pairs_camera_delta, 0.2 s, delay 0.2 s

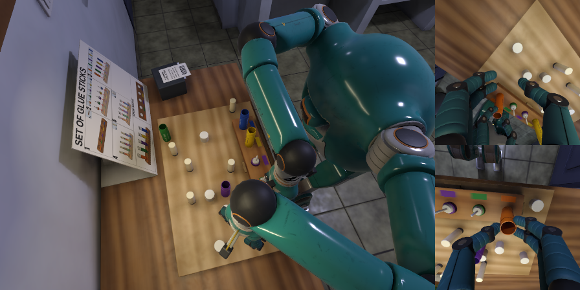R 161 143 671, 3 50 86, 36 80 -48, 19, tips 0 -19 145, 12 18 146, -12 16 146. L 58 205 581, 1 49 87, -79 -53 30, 35, tips 0 27 145, 12 -26 146, -12 -25 146. Base. Camera 780, -1 -49 -87

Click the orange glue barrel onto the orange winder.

R: position x=-1 y=-5 z=-8 rotation rx=+0.0 ry=-0.2 rz=-0.4 grip=+11 thumb thumb_x=+0 thumb_y=-7 thumb_z=+0 index index_x=+0 index_y=+7 index_z=+0 middle middle_x=+0 middle_y=+7 middle_z=+0 | L: position x=+0 y=+0 z=+1 grip=+1 thumb thumb_x=+0 thumb_y=+1 thumb_z=+0 index index_x=+0 index_y=+0 index_z=+0 middle middle_x=+0 middle_y=+0 middle_z=+0
